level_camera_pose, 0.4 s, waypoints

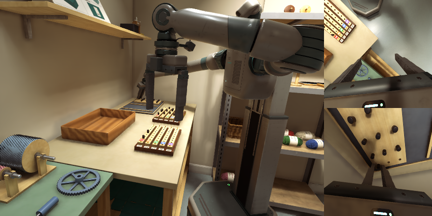R -202 408 1877, -32 90 29, -68 0 -73, 25. L 12 163 574, 0 100 0, 64 0 -77, 128. Base. Camera 1229, 1 26 97, 100 -5 0
R449602719468590529432500427025 L503541393500600500564500423128 B500500500

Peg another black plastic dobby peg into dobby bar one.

R449602719468590530432500427007 L503541393499600500563500422128
